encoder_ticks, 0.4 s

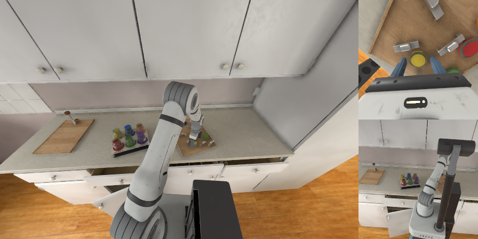R joints 113 44 101 0 36 -90, -153 -502 32, 0 1 -100, -39 -92 -1, 63. Torso joints 587. Base. Head -87 41. Camera -72 65 742, 4 -75 -66, -100 -5 0
3333,2545,3199,2045,2454,1026,63,587,0,0,2048,1059,2514

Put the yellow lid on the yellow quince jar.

3334,2543,3201,2045,2454,1026,39,587,0,0,2048,1059,2514
